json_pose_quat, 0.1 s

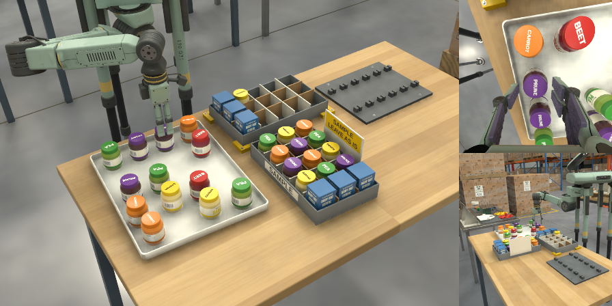R 536 62 93, 0 0 -100, 98 22 0, 60. Base. Camera 1828 131 1009, -77 7 -63, 13 99 -4
{"arm": {"position": [0.536, 0.062, 0.093], "rotation": [0.000, 0.626, 0.780, 0.000], "gripper": 0.060}, "base": [0.000, 0.000, 0.000]}

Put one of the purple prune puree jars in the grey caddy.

{"arm": {"position": [0.536, 0.062, 0.082], "rotation": [0.000, 0.626, 0.780, 0.001]}}
